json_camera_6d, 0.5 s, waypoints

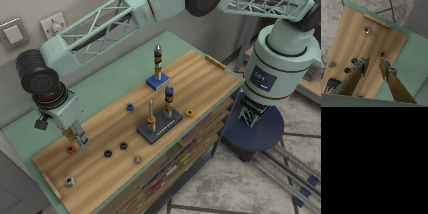R -299 115 879, 2 59 80, -87 -39 31, 43. Camera 858, 0 -60 -80
{"arm": {"position": [-0.299, 0.115, 0.879], "rotation": [-0.498, 0.703, -0.508, -0.867, -0.391, 0.308], "gripper": 0.043}}

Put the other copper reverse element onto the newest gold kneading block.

{"arm": {"position": [-0.340, 0.125, 0.881], "rotation": [-0.460, 0.711, -0.532, -0.888, -0.368, 0.276], "gripper": 0.043}}
